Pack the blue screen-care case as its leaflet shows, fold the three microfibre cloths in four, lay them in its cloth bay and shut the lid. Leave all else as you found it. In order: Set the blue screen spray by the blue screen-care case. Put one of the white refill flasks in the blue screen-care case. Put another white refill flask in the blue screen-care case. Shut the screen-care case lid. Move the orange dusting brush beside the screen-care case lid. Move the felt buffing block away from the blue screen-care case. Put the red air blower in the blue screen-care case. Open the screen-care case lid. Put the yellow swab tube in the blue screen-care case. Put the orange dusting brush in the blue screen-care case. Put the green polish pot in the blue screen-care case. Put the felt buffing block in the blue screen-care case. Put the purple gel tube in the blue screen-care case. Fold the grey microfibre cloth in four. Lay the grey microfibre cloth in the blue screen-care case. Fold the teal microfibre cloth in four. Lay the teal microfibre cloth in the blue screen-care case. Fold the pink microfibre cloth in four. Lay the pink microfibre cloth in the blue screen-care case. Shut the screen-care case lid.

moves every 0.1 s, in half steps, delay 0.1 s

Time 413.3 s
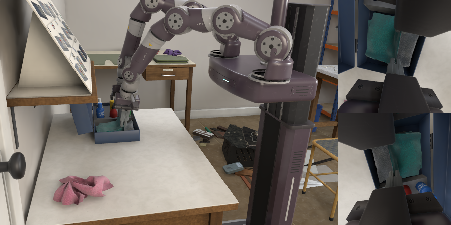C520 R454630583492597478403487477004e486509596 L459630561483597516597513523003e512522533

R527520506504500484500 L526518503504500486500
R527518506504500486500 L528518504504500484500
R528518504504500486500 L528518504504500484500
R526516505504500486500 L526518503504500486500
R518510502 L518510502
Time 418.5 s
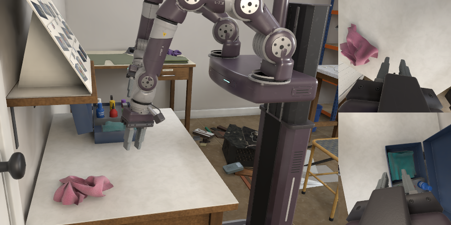C520 R469607582488587453406475478042e497491606 L475620489481598498581517555030e516501494

R509480495492498503500 L492524451
R509480493490498503500 L492524451498500502500
R507482493490498503503 L492524453496500501500
R507480493492498501500 L492524453496500499500
R507484495494498501500 L493520461
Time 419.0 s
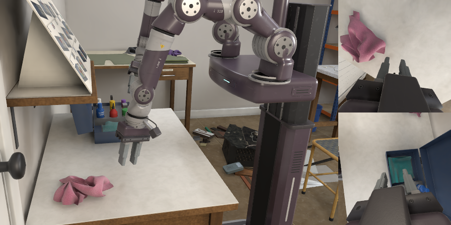C520 R470602580487583445407471479045e499489608 L472627476481598496581518555030e514508486

R504490497496498501500 L497510479
hold
L502498500
hold
hold
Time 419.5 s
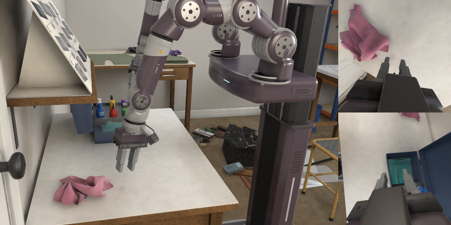C520 R471601580487581443407470478045e500488608 L471629472481598495581518555030e513511483

hold
L502498502
hold
hold
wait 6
L494512501501500496500
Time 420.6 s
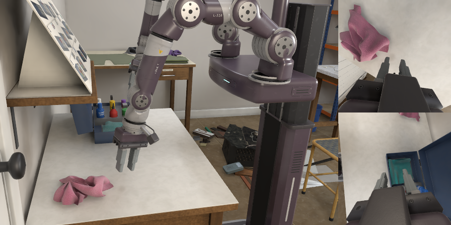C520 R471601580487581443407470478045e499488608 L471629472481598495581518555030e513511483

L488528500503500490500
L484534500504500488500
L484534500504500488500
L484528498504500488500
L485520494503500490500
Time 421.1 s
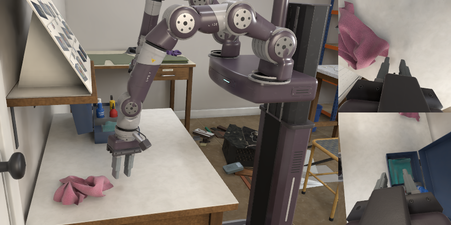C520 R470601580487581443407470478045e499488608 L468636472489599497583510555030e510520483

L483512490501500492500
L481506487501500492500
L480502485503500492500
L482502485503500492500
L489508490
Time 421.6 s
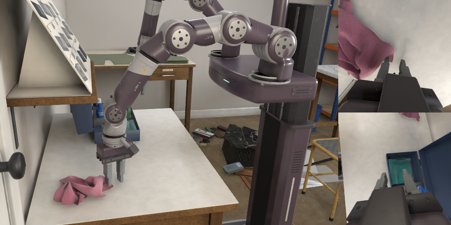C520 R471601580487581443407470478045e500488608 L463640470498600500583502556030e508530482

L496512497
L502512500
L502508500
L502504500
L502502500
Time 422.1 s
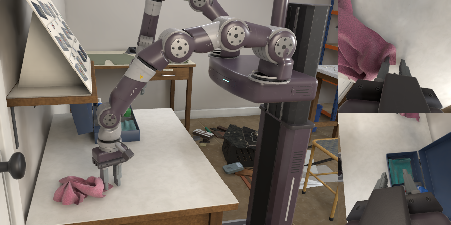C520 R471601580487581443407470478045e500488608 L461643469500600500583500556030e507535481

hold
hold
L502502500500500500503
L502502500500500500503
hold
hold
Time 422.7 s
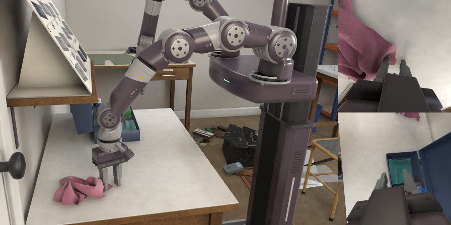C520 R471601580487581443407470478045e499488608 L461643469500600500583500556032e507535481

hold
L504502501500500500489
hold
hold
R502498500
L504502501500500498492
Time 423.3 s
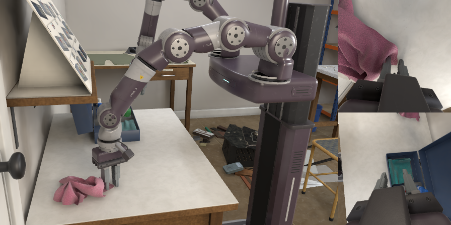C520 R470601580487581443407470478045e499488608 L461643469500600500583500556021e507535481

hold
L504502501500500500493
hold
L504502501502500500503
hold
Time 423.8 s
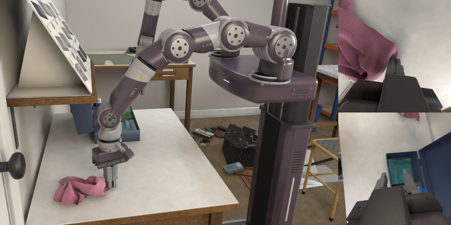C520 R470601580487581443407470478045e499488608 L461643469500600499583500556005e507535481

L504502499500500500495
hold
hold
L504502501
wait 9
R503498494498500500500 L514494504499500504500
